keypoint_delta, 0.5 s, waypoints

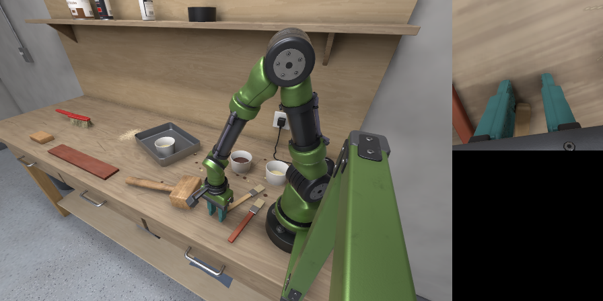R -29 550 412, 0 100 0, -80 0 60, 33. Camera 564, 0 57 82, 100 0 0

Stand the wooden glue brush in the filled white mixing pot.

R513454510511499486490500510
